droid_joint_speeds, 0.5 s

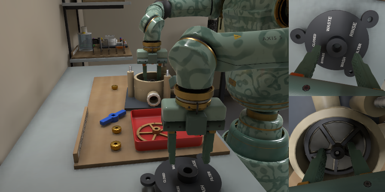R joints 101 10 -99 88 -120 97 144, 491 5 90, 0 0 -100, -100 9 0, 39. L joints 83 73 -78 89 117 -102 -49, 489 481 81, 0 -1 -100, -99 11 0, 57. Torso joints 252. Base. Camera 621 858 372, -11 -92 -37, -99 12 -2

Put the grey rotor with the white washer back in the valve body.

[0.21, 0.02, 0.09, 0.04, 0.12, 0.17, -0.08, 0.64, 0.00, 0.00, 0.00, 0.00, 0.00, 0.00, 0.00, 0.48, 0.000, 0.000, 0.000, 0.000]
